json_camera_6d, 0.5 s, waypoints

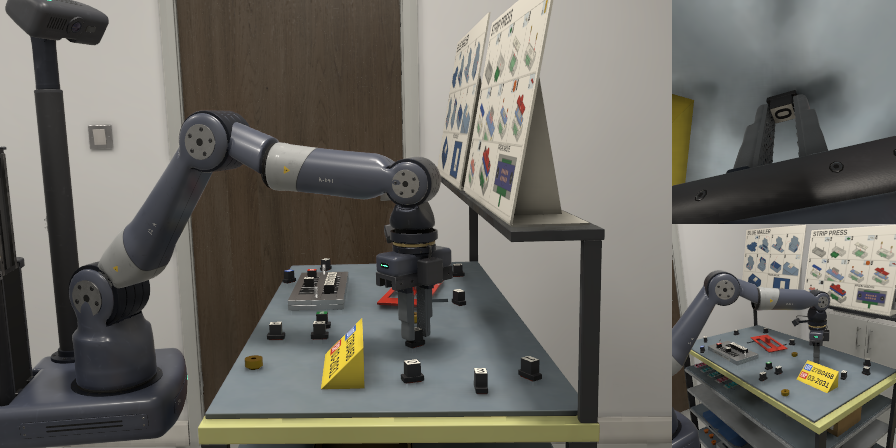R 120 159 995, 4 99 14, 83 -11 55, 20. Base. Camera 342, -4 -99 -15
{"arm": {"position": [0.120, 0.159, 0.995], "rotation": [-0.563, -0.097, 0.820, 0.825, -0.111, 0.554], "gripper": 0.020}, "base": [0.000, 0.000, 0.000]}

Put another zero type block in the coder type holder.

{"arm": {"position": [0.115, 0.144, 1.001], "rotation": [-0.549, -0.100, 0.830, 0.835, -0.109, 0.539], "gripper": 0.010}, "base": [0.000, 0.000, 0.000]}
